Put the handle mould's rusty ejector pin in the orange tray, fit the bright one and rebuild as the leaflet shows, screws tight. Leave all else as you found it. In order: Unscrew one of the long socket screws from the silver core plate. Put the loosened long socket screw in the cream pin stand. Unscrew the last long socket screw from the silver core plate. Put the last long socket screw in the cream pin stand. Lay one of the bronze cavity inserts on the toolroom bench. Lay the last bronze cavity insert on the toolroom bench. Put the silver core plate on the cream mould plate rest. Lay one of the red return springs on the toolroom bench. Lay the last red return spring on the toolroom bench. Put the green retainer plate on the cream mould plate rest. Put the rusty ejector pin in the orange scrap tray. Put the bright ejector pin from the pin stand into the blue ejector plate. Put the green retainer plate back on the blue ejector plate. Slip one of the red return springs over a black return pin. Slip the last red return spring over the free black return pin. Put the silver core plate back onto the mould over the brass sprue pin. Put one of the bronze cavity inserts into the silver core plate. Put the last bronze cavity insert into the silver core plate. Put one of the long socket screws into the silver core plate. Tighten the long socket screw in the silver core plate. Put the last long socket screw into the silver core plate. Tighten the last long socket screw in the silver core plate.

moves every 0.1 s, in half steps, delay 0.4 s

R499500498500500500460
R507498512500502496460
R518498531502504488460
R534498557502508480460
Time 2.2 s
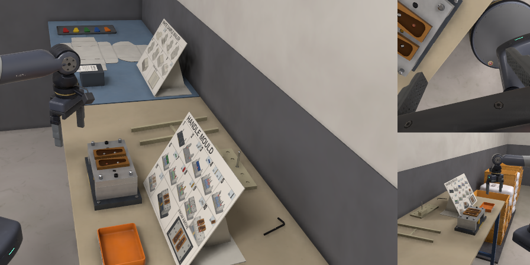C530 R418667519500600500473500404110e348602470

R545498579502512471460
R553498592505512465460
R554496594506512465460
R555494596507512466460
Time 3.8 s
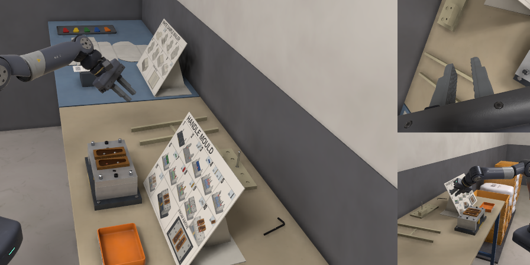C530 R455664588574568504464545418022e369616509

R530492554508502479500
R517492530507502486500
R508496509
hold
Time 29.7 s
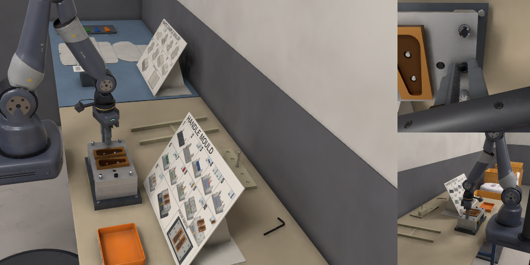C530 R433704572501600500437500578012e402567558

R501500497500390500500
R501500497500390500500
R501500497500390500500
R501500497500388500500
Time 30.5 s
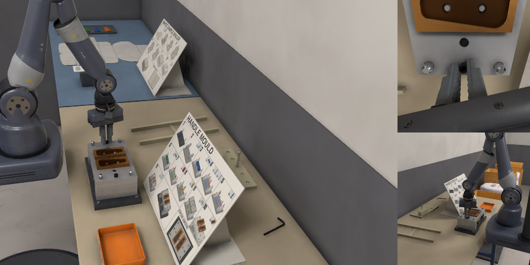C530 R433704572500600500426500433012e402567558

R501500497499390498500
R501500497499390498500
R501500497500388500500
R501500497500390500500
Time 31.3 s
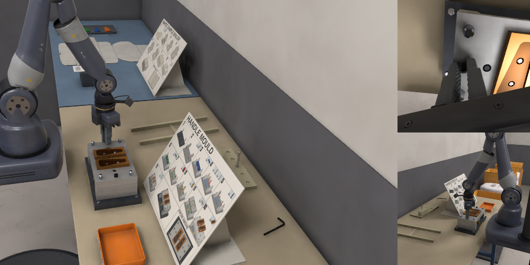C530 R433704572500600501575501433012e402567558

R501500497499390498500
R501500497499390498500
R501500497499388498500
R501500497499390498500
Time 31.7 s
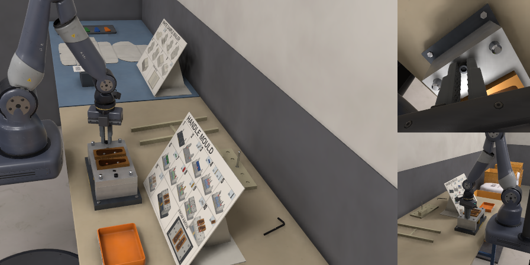C530 R433703572500600501599500511012e402567558

R501500497499390498500
R501500497499390498500
R501500497500406500514
R501500497500482500505
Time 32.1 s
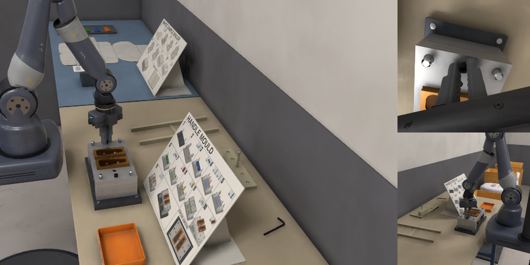C530 R433703572500600500559500581012e402567558

R501500497500566500500
R500498500500604500500
R500498500500610500500
R499500498500610500500
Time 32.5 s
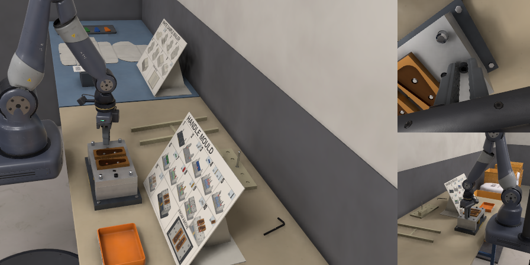C530 R433703572500600500493500600019e402567558

R499500498500610500500
R499500498500610500500
R500500500500610500500
R500500500500610500500
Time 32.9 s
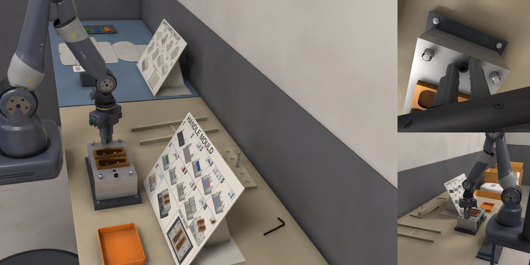C530 R434703572500600500563500578017e401567558

R500498500500610500500
R499498498500608500500
R499500498500610500500
R499500498500610500500
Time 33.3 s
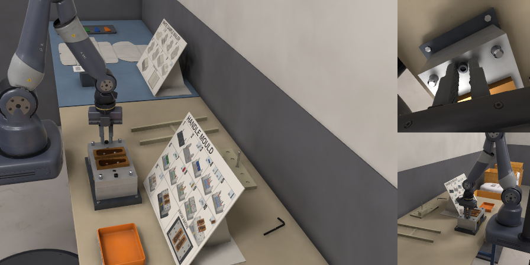C530 R434703572500600500600500505017e402567558

R500500500502612499500
R500500500502610499500
R499500498501610502500
R499498498501610502500
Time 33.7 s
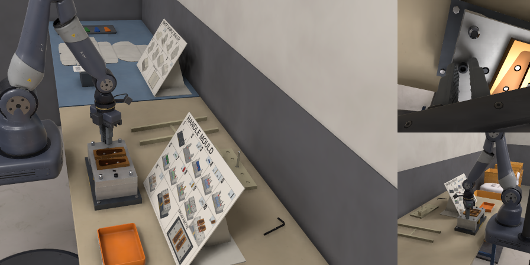C530 R433703572500600500571499429017e401567558

R499498498500610500500
R499500498500608500500
R500500500502610499500
R500500500502612499500
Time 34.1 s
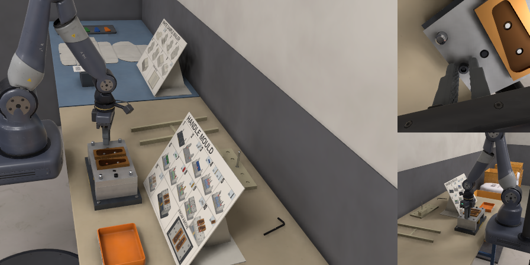C530 R433703572500600500494500400017e402567558

R499500498500610500500
R499500498500608500500
R500498500500608500500
R500498500500610500500
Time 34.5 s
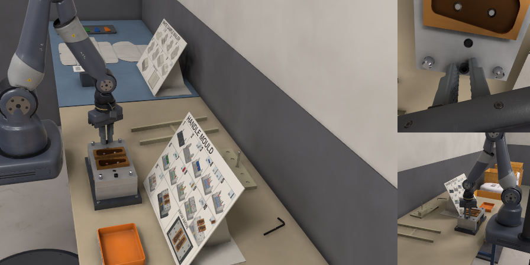C530 R433703572501600501422501437017e401567558

R499500498500610500500
R499500498500610500500
R499500498500602500500
R500500500502566499500
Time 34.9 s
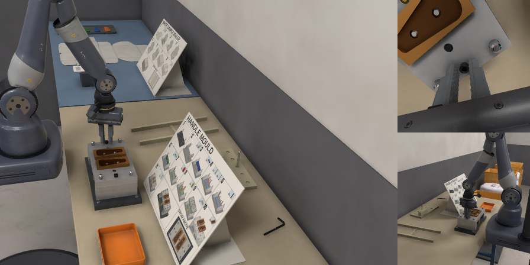C530 R433703572501600500401501515017e401567558

hold
hold
hold
R499498498500454500483
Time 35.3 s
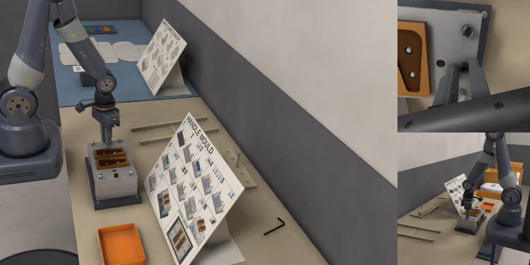C530 R433703572500600500440500580017e401567558

R499498498500408500500
R499500498500390500500
R501500497500390500500
R501500497500388500500
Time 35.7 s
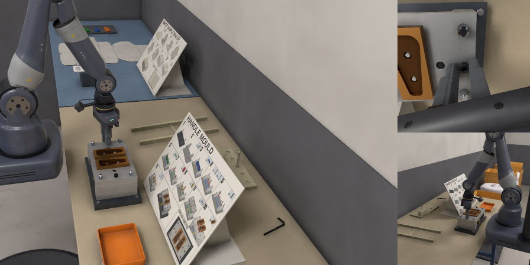C530 R433703572501600500433500574016e401567558

R501500497499390498500
R501500497499390498500
R501500497499392498500
R501500497499390498500
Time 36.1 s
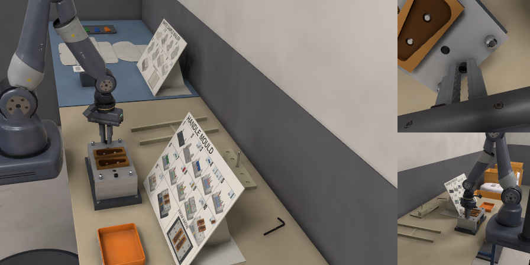C530 R433703572500600501400500510012e401567558

R501500497500390500500
R501500497500390500500
R501500497499390498500
R501500497499390498500
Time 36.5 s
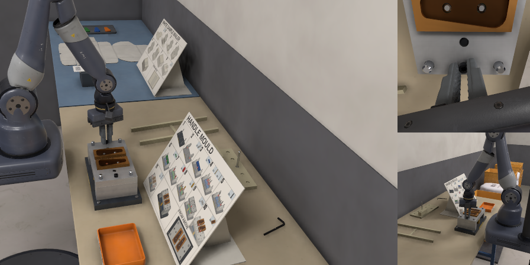C530 R433703572500600501426501433012e401567558

R501500497499388498500
R501500497499392498500
R501500497499390498500
R501500497499388498500
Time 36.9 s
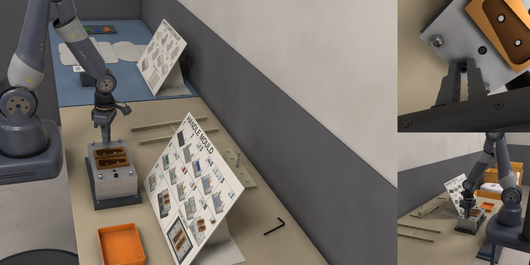C530 R433703572500600501512501401012e401567558

R501500497499390498500
R501500497497390499500
R501500497497390499500
R501500497499390498500
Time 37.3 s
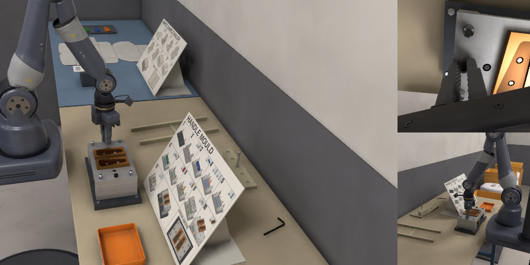C530 R433703572500600501575500434012e401567558

R501500497500390500500
R501500497500390500500
R501500497499390498500
R501500497499390498500
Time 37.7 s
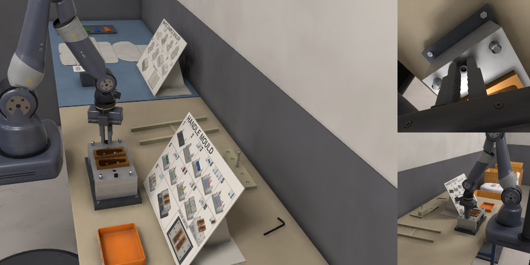C530 R433703572500600500599500511012e401567558

R501500497500390500500
R501500497500390500500
R501500497502406499515
R501500497502484499505
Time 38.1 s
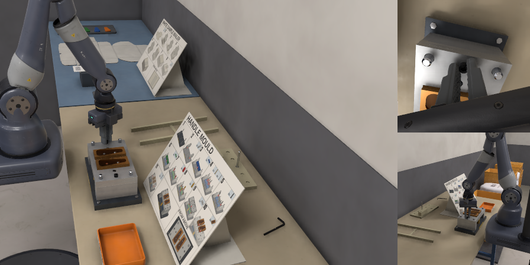C530 R433703572500600500558500581012e401567558

R501500497500566500500
R500500500500602500500
R500498500500608500500
R499498498500612500500
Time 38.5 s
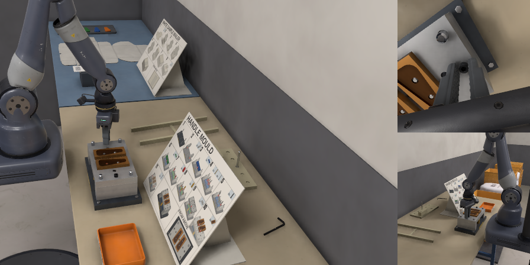C530 R433703572500600501498499600017e401567558

R499500498500612500500
R500500500500610500500
R500500500500610500500
R499500498501610502500
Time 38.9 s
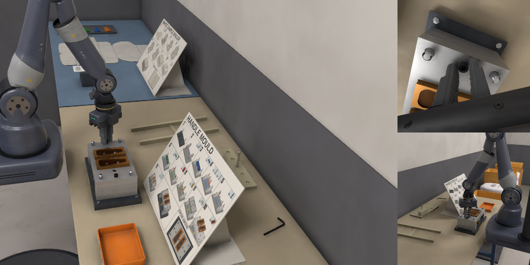C530 R434703572500600501563499578017e401567558

R497500499501610502500
R499498498500612500500
R500498500500610500500
R500500500500608500500
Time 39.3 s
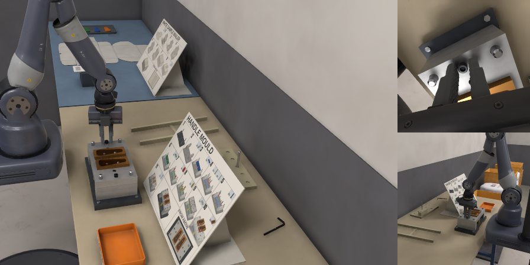C530 R434703572501600500600499506017e401567558

R500500500500612500500
R499500498500610500500
R499500498502610499500
R499500498502610499500
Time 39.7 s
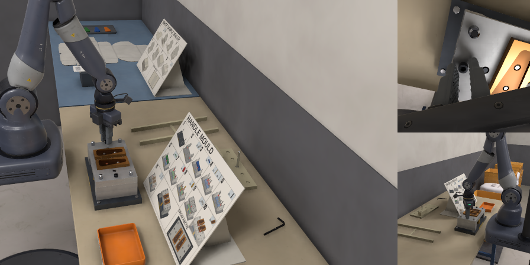C530 R433703572500600500571500429017e401567558

R499498498501608502500
R500498500501610502500
R500500500500610500500
R500500500500610500500
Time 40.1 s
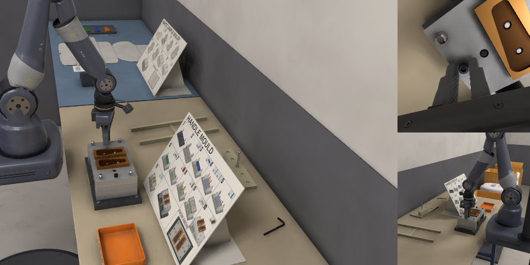C530 R433703572501600500495500400017e401567558

R499500498500610500500
R499500498500610500500
R499500498500610500500
R500498500500610500500
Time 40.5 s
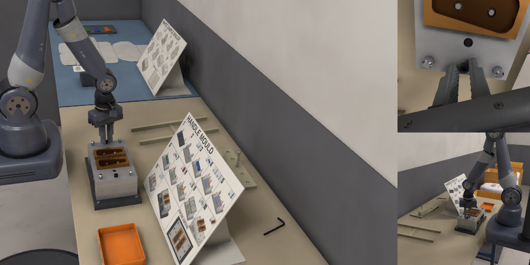C530 R433703572500600500422500437017e401567558

R500498500500608500500
R499500498500610500500
R499500498500602500500
R500500500500564500500
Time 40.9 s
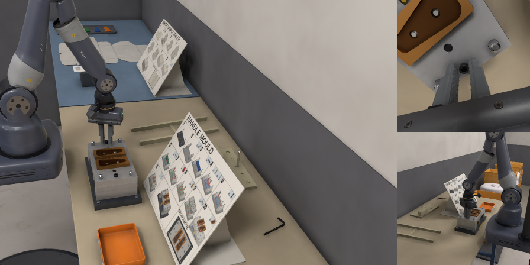C530 R433703572500600500401500516017e401567558

hold
hold
R499498498500500500500
hold
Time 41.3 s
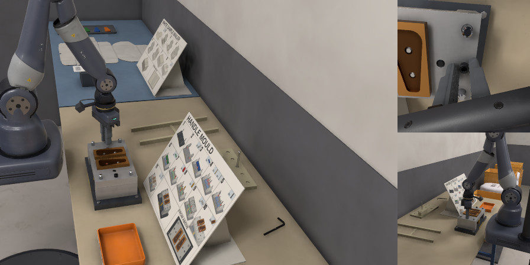C530 R433703572500600500440500580017e401567558

R499500498500492500483
R501500497499454498500
R501500497501412497500
R501500497500394500500
